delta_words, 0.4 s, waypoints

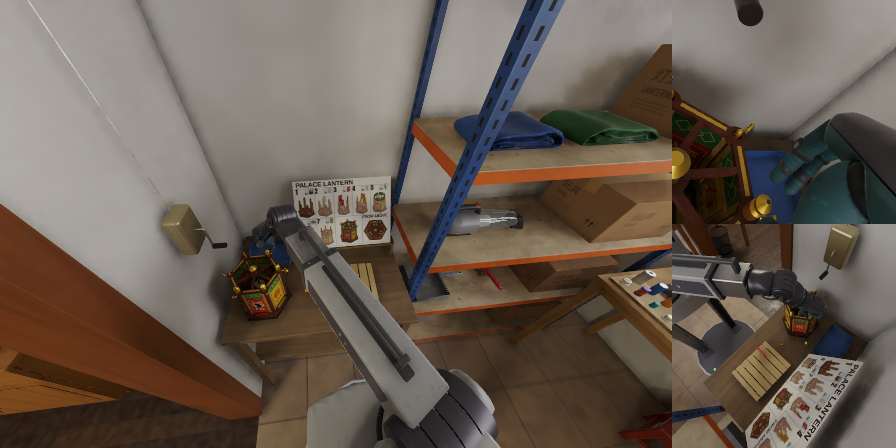R -256 641 535, 0 100 1, -82 -1 58, 28, tips 15 26 122, 24 69 123, 6 69 123, -8 31 78, -18 32 70. Base. Camera 880, 0 70 72, 100 0 0

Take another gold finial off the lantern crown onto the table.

R left 1 down 18 away 1 tipaway 0 close 10t500506500i500496500m500495500r500499499l500500501 B500500500
